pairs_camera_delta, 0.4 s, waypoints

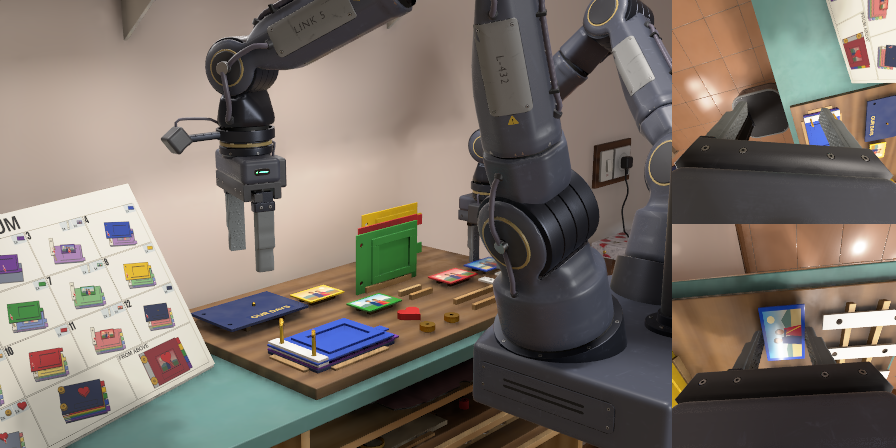R 292 67 1727, 2 97 24, 70 16 -70, 54. L -105 32 1097, 2 97 24, -40 -21 89, 96. Base. Camera 519, -2 -97 -24

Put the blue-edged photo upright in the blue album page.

R: position x=-8 y=-25 z=-17 grip=-10 | L: position x=+0 y=+0 z=+0 rotation rx=+0.0 ry=+0.0 rz=+0.0 | base forward=+0 left=+0 turn_left=+0.0
